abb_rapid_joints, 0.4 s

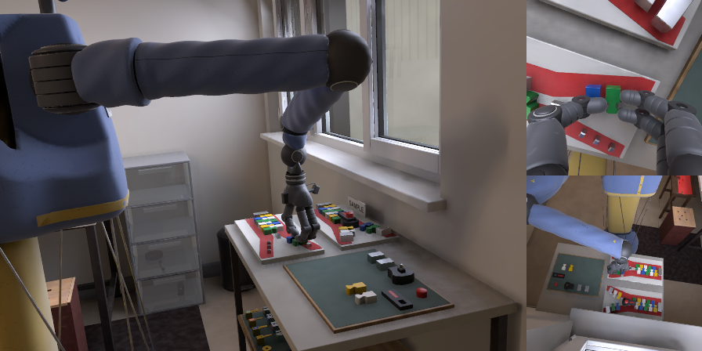R joints 92 28 -114 110 -68 -8 -105, 661 -100 39, 1 0 -100, 10 -99 0, 17, tips 0 -23 159, 15 17 160, -15 16 160. Torso joints 738. Camera 59 -1309 537, 37 90 -21, 92 -39 -7
MoveAbsJ [91.6,28.3,-113.9,110.4,-68.2,-7.6,-105.3], vmax, fine, tool0;
g_MoveTo 17.0;
Set_thumb [0.0,-22.6,158.9];
Set_index [15.2,17.4,160.4];
Set_middle [-15.2,16.3,160.2];
Set_torso [737.6];

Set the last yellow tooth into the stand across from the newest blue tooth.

MoveAbsJ [92.5,30.6,-113.7,112.0,-68.7,-7.2,-105.2], vmax, fine, tool0;
g_MoveTo 40.5;
Set_thumb [0.0,-32.6,158.9];
Set_index [15.2,30.6,160.5];
Set_middle [-15.2,29.5,160.2];
